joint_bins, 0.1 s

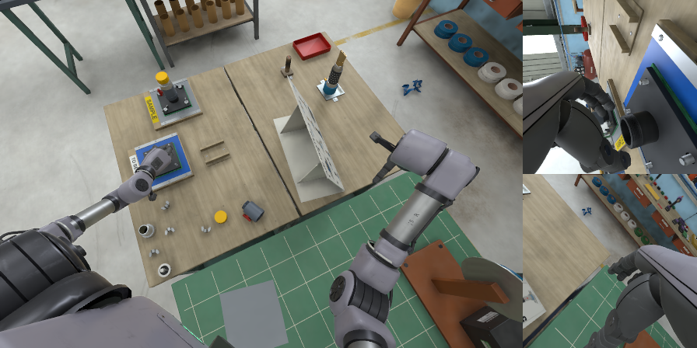R joints 35 -9 87 158 94 -166, 621 -128 317, -13 -4 -99, 94 -33 -11, 96, tips 15 -12 123, 26 105 124, 5 106 125, -16 106 122, -40 102 103. L joints -33 40 74 -84 -20 78, 301 598 96, 22 77 -60, -96 27 0, 62, tips 15 -8 124, 24 -85 126, 5 -85 126, -11 -40 66, -27 -38 59. Torso joints 656. Base. Camera 206 32 924, 30 21 -93, 57 -82 0

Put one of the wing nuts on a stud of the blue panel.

128 128 128 128 128 128 255 128 128 128 128 128 128 128 128 128 128 128 128 128 128 128 128 128 128 128 128 128 171 128 134 128 129 123 128 128 142 116 128 128 128 128 128 128 128 128 128 128
